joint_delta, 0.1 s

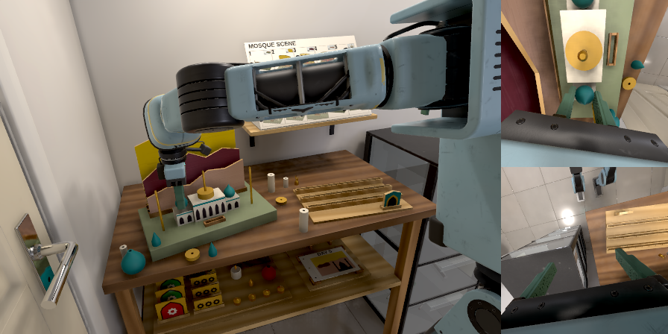R joints 100 38 -82 125 -86 97 -93, 341 -132 279, 0 0 -100, 0 100 0, 110. L joints 88 75 -100 68 -85 68 -102, 405 636 100, 0 0 -100, -100 8 0, 32. Torso joints 505. Base. Camera -337 633 513, 88 -23 -41, -28 -96 -5

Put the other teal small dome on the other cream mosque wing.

L495497499496502495499468 B500500500
